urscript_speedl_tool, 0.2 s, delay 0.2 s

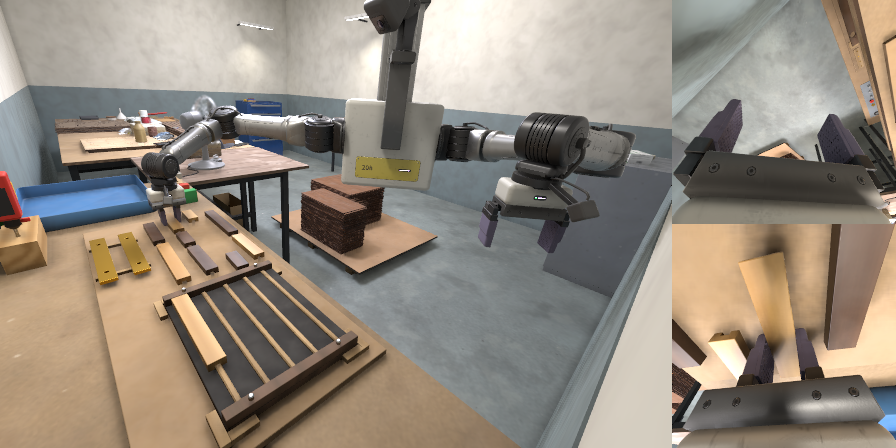R -509 407 881, 0 100 0, -75 0 -66, 29. L 330 227 472, 0 100 0, -99 0 11, 94. Base. Camera 436, 2 41 91, 100 -5 0

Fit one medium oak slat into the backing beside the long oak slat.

speedl(in_tool([0.105, 0.014, -0.148, 0.00, 0.00, 0.00]), a=5) # right
rq_move(255) # right
speedl(in_tool([0.000, 0.000, 0.000, 0.00, 0.00, 0.00]), a=5) # left
rq_move(0) # left
set_base([0.000, 0.000, 0.00])
